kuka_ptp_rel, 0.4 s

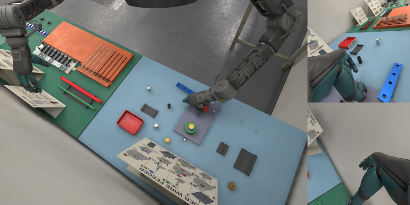R joints -30 59 47 129 66 -80 14, 405 -466 411, 0 0 -100, 100 0 0, 96, tips 15 -12 123, 21 106 124, 4 106 125, -13 107 122. L joints 24 55 -65 100 92 -44 -47, 340 160 74, -26 -12 -96, -31 95 -3, 18, tips 17 -24 107, 17 -69 107, 6 -45 68, -10 -42 61. Torso joints 525. Base. Camera 751 64 974, -40 -12 -91, -6 99 -10

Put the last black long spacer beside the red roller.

R: PTP_REL {A1 -0.13, A2 -0.17, A3 -0.11, A4 0.15, A5 -0.16, A6 0.11, A7 0.05}
L: PTP_REL {A1 8.31, A2 -14.42, A3 -5.58, A4 -8.45, A5 -3.57, A6 -10.82, A7 -2.57}
L: GRIP(16.6)
L: SET_middle({middle_x 0.0, middle_y 0.7, middle_z 3.6})
L: SET_ring({ring_x 0.0, ring_y 0.7, ring_z 3.1})
SET_torso({t1 1.0})
